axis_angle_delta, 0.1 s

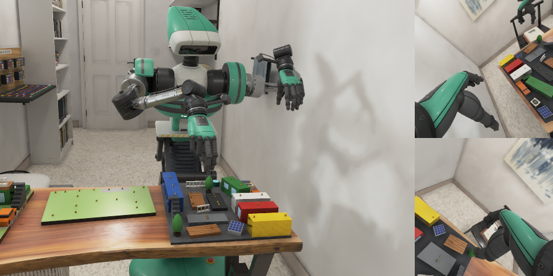R 674 -34 1003, -1 0 -100, 99 12 -1, 57, tips 15 11 124, 24 83 126, 6 83 125, -10 40 66, -22 39 60. L 360 328 1125, 0 -1 -100, -100 1 0, 96, tips 15 12 123, 21 -106 124, 4 -106 125, -13 -107 122, -28 -104 102. Base. Camera 1654 -231 1336, -95 19 -25, 19 98 5

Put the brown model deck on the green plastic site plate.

right position: 0.1 0.0 -4.8; gripper: 5.7; thumb: 0.0 0.0 0.0; middle: 0.0 0.0 0.0; ring: 0.0 0.0 0.0; little: 0.1 0.0 0.1
left position: 0.0 0.0 0.0
base: 0.0 0.0 0.0
